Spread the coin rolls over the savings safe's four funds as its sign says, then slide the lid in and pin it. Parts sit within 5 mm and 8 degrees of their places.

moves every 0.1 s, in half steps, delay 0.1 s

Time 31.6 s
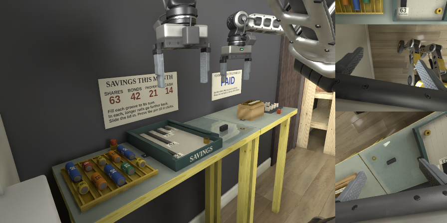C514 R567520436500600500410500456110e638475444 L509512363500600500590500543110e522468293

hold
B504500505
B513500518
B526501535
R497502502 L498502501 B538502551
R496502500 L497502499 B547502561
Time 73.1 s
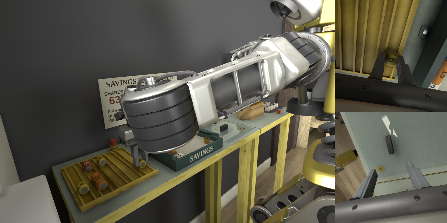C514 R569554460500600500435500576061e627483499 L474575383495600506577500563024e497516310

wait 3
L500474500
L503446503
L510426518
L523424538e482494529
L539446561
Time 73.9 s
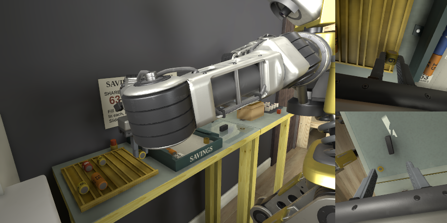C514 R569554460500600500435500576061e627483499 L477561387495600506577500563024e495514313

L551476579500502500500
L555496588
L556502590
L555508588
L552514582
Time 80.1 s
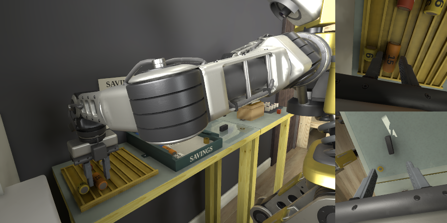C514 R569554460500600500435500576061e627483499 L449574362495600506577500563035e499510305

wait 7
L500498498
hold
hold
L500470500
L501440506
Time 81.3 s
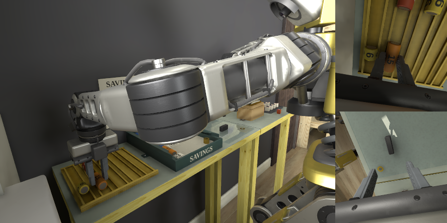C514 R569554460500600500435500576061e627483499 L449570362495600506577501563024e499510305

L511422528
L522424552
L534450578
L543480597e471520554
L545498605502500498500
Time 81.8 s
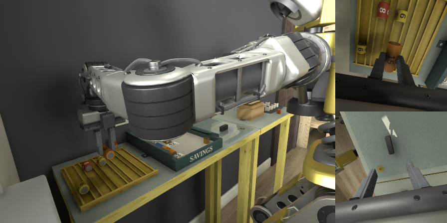C514 R569554460500600500435500576061e627483499 L455558377494600505577501563024e495512312

L545498607
L545500605
L545500605
L545500605
L545500605
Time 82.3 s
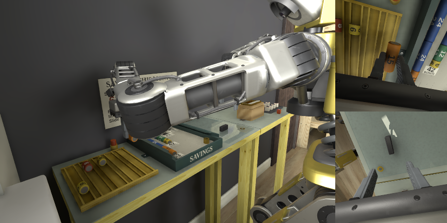C514 R569554460500600500435500576061e627483499 L469558408495600506577500563024e489519334

L545500605
L545500605e499506595
L544500603502502500500e504500596
L544500603e510496596
L544502603e519498598
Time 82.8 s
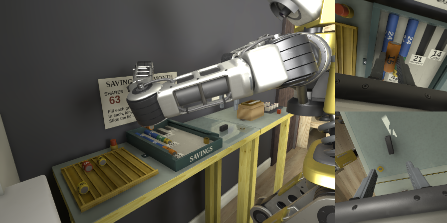C514 R569554460500600500435500576061e627483499 L481558436496600506578499563024e489521360

L543506599
L532524577500500502500
L519538549
L509528521
L503510505
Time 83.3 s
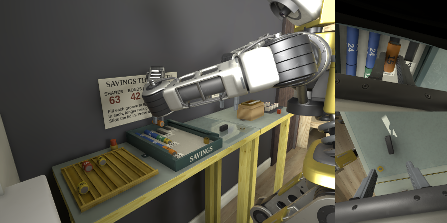C514 R569554460500600500435500576061e627483499 L487564451495600506578500563024e494523376

hold
hold
hold
hold
L498512502
L495528505
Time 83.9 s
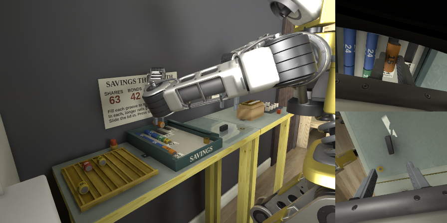C514 R569554460500600500435500576061e627483499 L487565451495600506578500563024e495523376

L495534507
L495528505
L498524502
L500520500
L500510500
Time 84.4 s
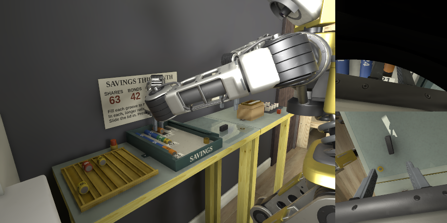C514 R569554460500600500435500576061e627483499 L486573452495600506578500563024e496526377

hold
hold
L500500500500502500510
L500500500500502500506
hold
hold
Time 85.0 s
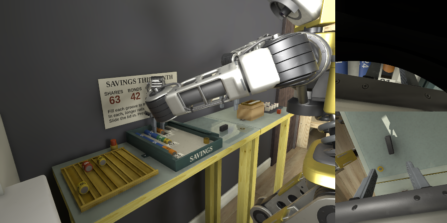C514 R569554460500600500435500576061e627483499 L486574452495600506578500562030e496526377

hold
hold
L500476500
L497450497
L485436479
L469442456
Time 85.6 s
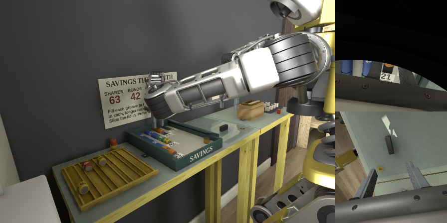C514 R569554460500600500435500576061e627483499 L485565451495600506578500562030e494523376

L452462435
L445488420498498500503e474488430
L441500415
L441500415
L442502417
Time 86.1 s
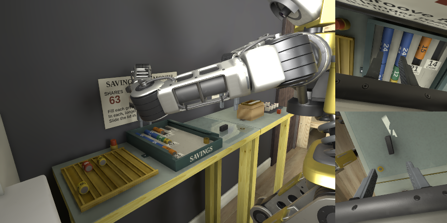C514 R569554460500600500435500576061e627483499 L470560430495600506578500563033e488520358

L442502417
L442500417
L441500415
L440500417
L440502417500498500503
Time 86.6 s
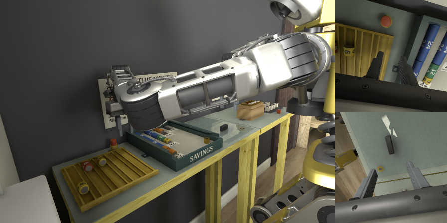C514 R569554460500600500435500576061e627483499 L454560408495600506578500563033e488519340

L442504417
L445506420
L457520438
L470528460
L485520481
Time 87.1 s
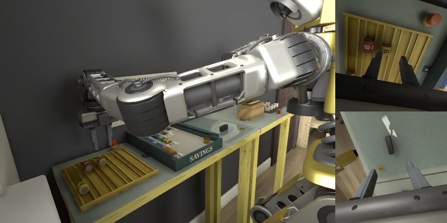C514 R569554460500600500435500576061e627483499 L441565389495600506577500563036e489518330

L496508493
hold
hold
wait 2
L498520502
L498540502e502506500
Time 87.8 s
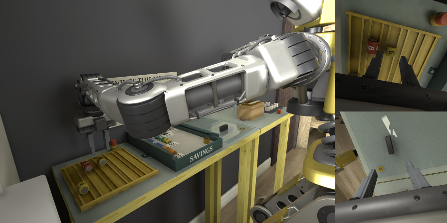C514 R569554460500600500435500576061e627483499 L441565389495600506577500563036e489519330

L498546502
L498534500
L500520500
L500508500
hold
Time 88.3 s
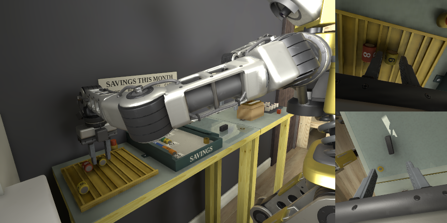C514 R569554460500600500435500576061e627483499 L441574389495600506577500563036e490520330

L500500500500500502464
hold
L500500500500500500500
hold
hold
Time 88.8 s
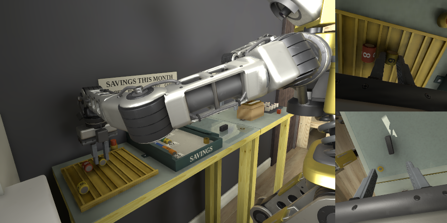C514 R569554460500600500435500576061e627483499 L441574389495600506577500563024e490520330

hold
L500474500
L503448503
L513426513
L531424530
L550446550
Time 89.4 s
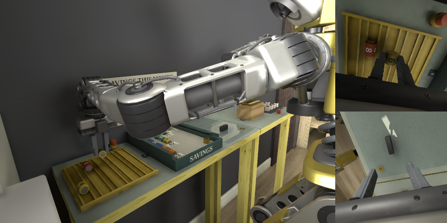C514 R569554460500600500435500576061e627483499 L443563391494600506577501563024e489517331

L565474567
L570494574
L572500574
L572502574500502498500e496506546
L572500574
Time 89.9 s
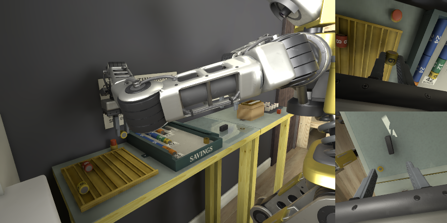C514 R569554460500600500435500576061e627483499 L461558409494600506577501563024e488519341

L572500574
L572502574
L572500574
L572500574502500500500
L570506574
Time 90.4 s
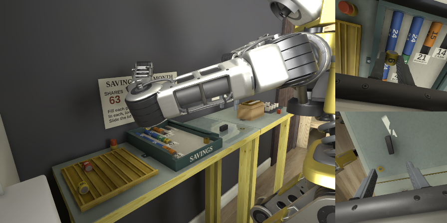C514 R569554460500600500435500576061e627483499 L480558429495600506578500563024e489522358

L567514569
L551526552
L530536530
L511526512
L505510503
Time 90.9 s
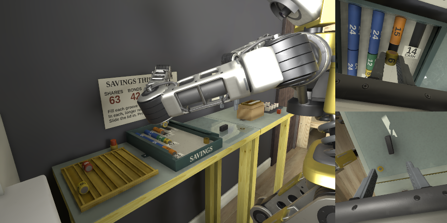C514 R569554460500600500435500576061e627483499 L493564443495600506578500563024e493526369

L500500500500502500500
L500500500
hold
hold
hold
L497514503
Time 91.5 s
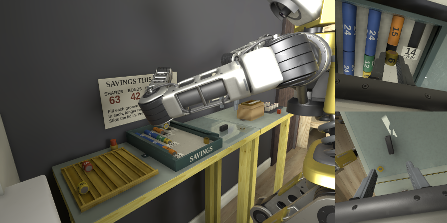C514 R569554460500600500435500576061e627483499 L494565443495600506578500562024e493526369

L493528506500498500500
L493532506
L495528505
L498524502
L500520502
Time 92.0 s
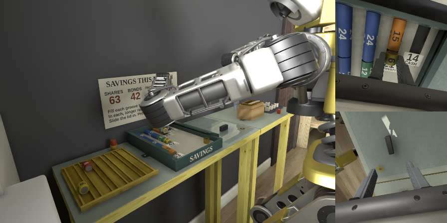C514 R569554460500600500435500576061e627483499 L492571444495600506578500563024e494529369

L500512502
hold
hold
hold
L500498500500500500510
L500500500500500500506
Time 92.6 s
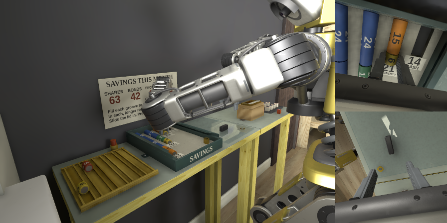C514 R569554460500600500435500576061e627483499 L492574444495600506578500563029e494529369

Le496492499
hold
hold
hold
hold
hold
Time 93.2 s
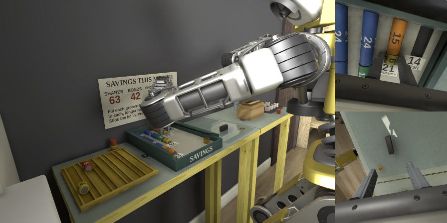C514 R569554460500600500435500576061e627483499 L492574444495600506578500563030e494528369

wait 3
L500472500
L497444495
L476434475
L453444449
L435466431
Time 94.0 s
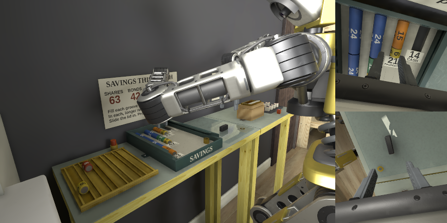C514 R569554460500600500435500576061e627483499 L486561437495600507578500563030e491523365

L427490422498500500503
L426500419
L423502417500500500500
L423500417
L423502417
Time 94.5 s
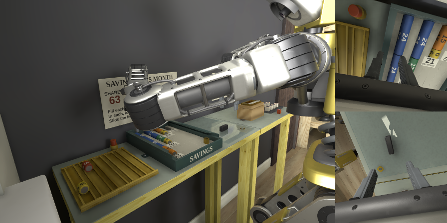C514 R569554460500600500435500576061e627483499 L465560415495600506578500563033e488521345

L424500419e501480440
L423500417500500500503
L423500417
L423502417
L424502419
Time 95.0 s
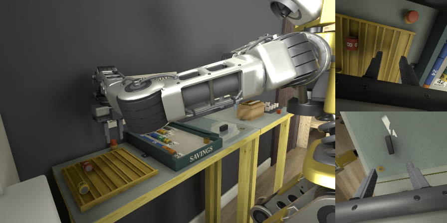C514 R569554460500600500435500576061e627483499 L445561393496600507578499563036e489517332

L427506422498498502500
L442520437
L459530456
L479522478
hold
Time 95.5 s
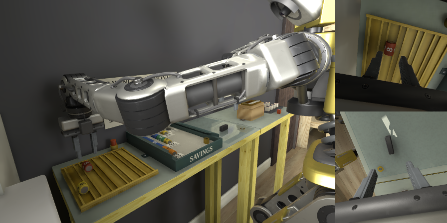C514 R569554460500600500435500576061e627483499 L433565381495600506578500563036e489517329

hold
hold
hold
hold
L502520500
L502540500
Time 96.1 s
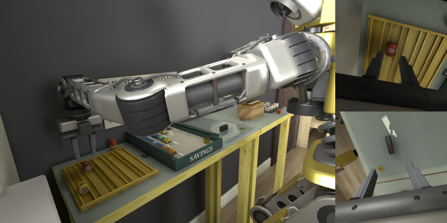C514 R569554460500600500435500576061e627483499 L434568381495600506578500563036e489517329

L502546500
L500536500
L500520500
L500508500
hold
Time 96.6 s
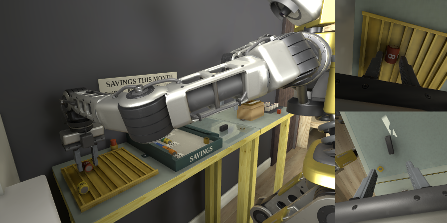C514 R569554460500600500435500576061e627483499 L434574381495600506577500563036e490520329

L500500500500500500464
hold
hold
hold
hold
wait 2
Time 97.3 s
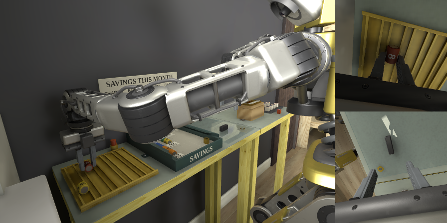C514 R569554460500600500435500576061e627483499 L434574381495600506577500563024e490520329

hold
L500474500
L503446503
L514424517
L529422536e492474508
L544446560
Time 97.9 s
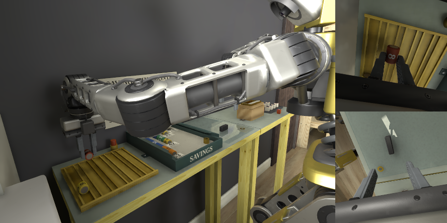C514 R569554460500600500435500576061e627483499 L438559386494600506577501563024e489515329

L559476577502500498500
L566494583
L566498583
L567500585500502500500
L565502586
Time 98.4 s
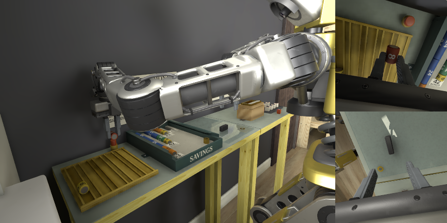C514 R569554460500600500435500576061e627483499 L455558408495600506578500563024e487518339

L564500584
L564500584e500504562
L566500583e503502565
L567500585e506502570
L565500586
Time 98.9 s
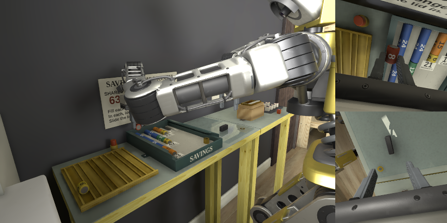C514 R569554460500600500435500576061e627483499 L471558429495600506578500563024e488519356

L564500584
L566500583
L564500584
L564504584
L561512578
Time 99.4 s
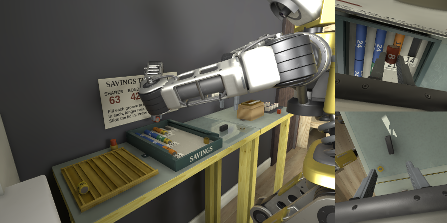C514 R569554460500600500435500576061e627483499 L490559453495600506578500563024e494520378

L546526559
L527536537
L511528514
L503510503
hold
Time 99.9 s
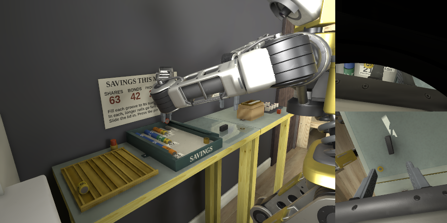C514 R569554460500600500435500576061e627483499 L496564460495600506578500563024e499522385

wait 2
L498512502
L495528507500502500500
L495534507
L495528505
L498524502
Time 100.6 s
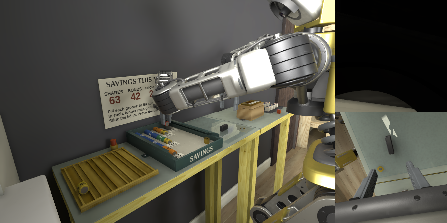C514 R569554460500600500435500576061e627483499 L495571462495600506579500562024e501525386

L500520500
L500512500
hold
L500500500
hold
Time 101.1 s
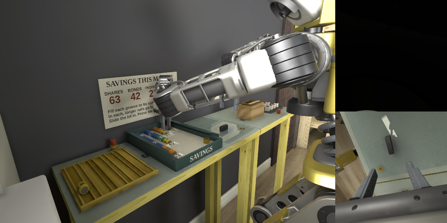C514 R569554460500600500435500576061e627483499 L495574462495600506578500562024e501526386

L500500500500500500510
L500500500500500500506
hold
hold
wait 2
L500472500
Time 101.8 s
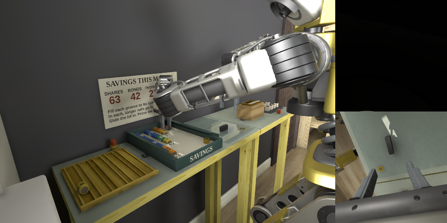C514 R569554460500600500435500576061e627483499 L495574462495600506578500562030e501526386

L497446495e487470497
L485434471
L470444441
L459466419
L454488408500500498500
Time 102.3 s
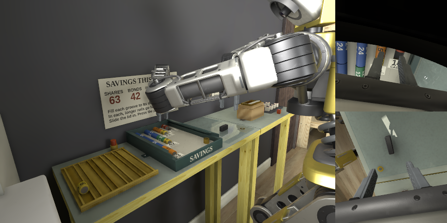C514 R569554460500600500435500576061e627483499 L488560448495600507578500562030e494521376

L451502403
L450502401500498498503
L451502403
L453502402498500500500
L451500403
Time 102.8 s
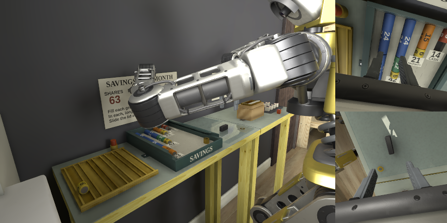C514 R569554460500600500435500576061e627483499 L476560425495600507578499563033e488522351

L451500403e498484410
L451500403e502478411
L451502403
L451502404500498500500
L451500404
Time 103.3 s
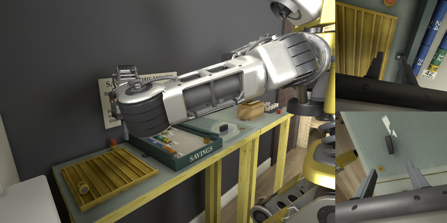C514 R569554460500600500435500576061e627483499 L463561398495600506578500563033e490518328

L451500403
L451500403500500500503
L449500403
L451502403
L451504403
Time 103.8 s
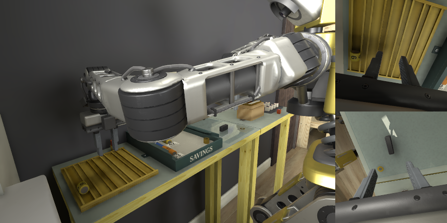C514 R569554460500600500435500576061e627483499 L449561372496600507578499563036e495512311

L452506406
L463518427
L474528451
L488524476
hold
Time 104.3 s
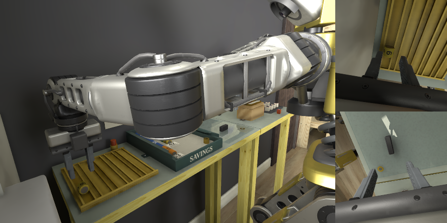C514 R569554460500600500435500576061e627483499 L441566355496600507578499563036e499509305

L500500500
hold
hold
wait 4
L500520500500498502500
L500538500
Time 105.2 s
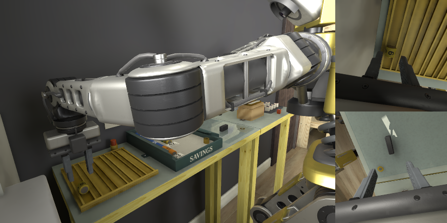C514 R569554460500600500435500576061e627483499 L441566355495600507578500563036e499509305

L500542498
L500534500
L500520500
L500508500
hold
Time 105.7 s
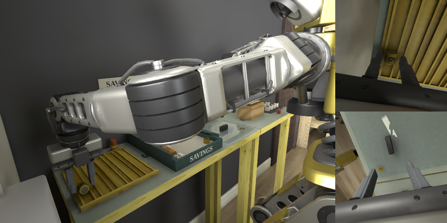C514 R569554460500600500435500576061e627483499 L441574355495600507577500564036e499511306

L502500500500500500464
hold
hold
hold
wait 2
L500472502
